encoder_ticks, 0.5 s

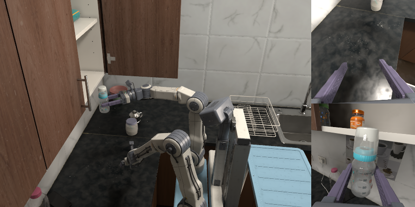R joints 21 -6 106 91 47 82, 772 -186 532, 89 44 -10, 44 -90 1, 50. L joints -29 11 126 71 25 82, 629 -116 187, 27 -60 -75, -91 -42 0, 80. Torso joints 700. Camera 333 1096 1305, 11 -86 -51, -99 -12 0
2289,1980,3250,3087,2581,2977,50,1720,2168,3481,2858,2327,2977,80,700

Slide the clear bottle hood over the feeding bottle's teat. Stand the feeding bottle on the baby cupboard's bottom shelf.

2264,1965,2969,2720,2483,3461,40,1721,2168,3480,2858,2327,2977,80,700
